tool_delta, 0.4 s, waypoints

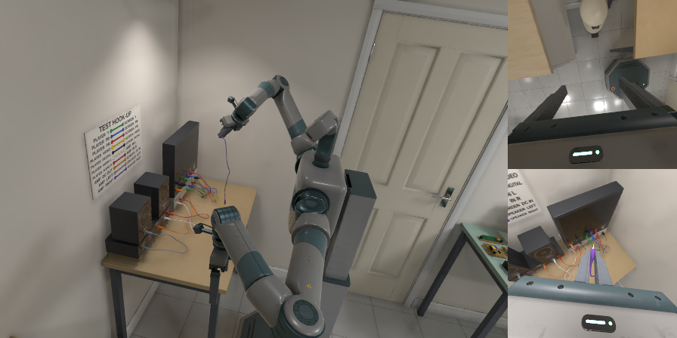R -86 580 1448, -41 76 51, 77 -1 64, 10. L -9 803 716, 0 100 0, 16 0 99, 128. Base. Camera 1918, 6 46 89, 99 -13 0

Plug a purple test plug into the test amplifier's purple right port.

R434409473511499488490 L500500500 B500500500
